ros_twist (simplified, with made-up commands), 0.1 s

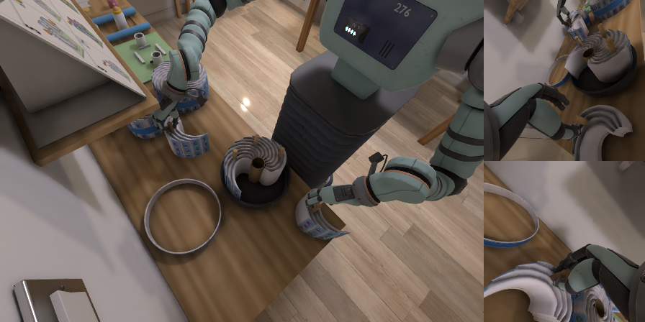R 538 -249 866, -5 0 -100, 100 -6 -5, 7, tips 13 29 104, 20 49 105, 6 49 105. L 354 210 889, -5 4 -100, -80 60 6, 40, tips 13 -13 105, 20 -66 105, 5 -66 105. Base. Camera 651 187 1424, -34 -33 -88, -78 63 6

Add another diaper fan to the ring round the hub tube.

right_twist: {linear: {x: -0.037, y: 0.078, z: 0.204}, angular: {x: -0.01, y: 0.00, z: 0.23}}
right_gripper: {position: 0.000}
right_thumb: {thumb_x: 0.000, thumb_y: 0.000, thumb_z: 0.000}
right_index: {index_x: 0.000, index_y: 0.000, index_z: 0.000}
right_middle: {middle_x: 0.000, middle_y: 0.000, middle_z: 0.000}
left_twist: {linear: {x: 0.000, y: 0.000, z: 0.000}, angular: {x: 0.00, y: 0.00, z: 0.00}}
left_gripper: {position: 0.040}
left_thumb: {thumb_x: 0.000, thumb_y: 0.000, thumb_z: 0.000}
left_index: {index_x: 0.000, index_y: 0.000, index_z: 0.000}
left_middle: {middle_x: 0.000, middle_y: 0.000, middle_z: 0.000}
cmd_vel: {linear: {x: 0.000, y: 0.000}, angular: {z: 0.00}}
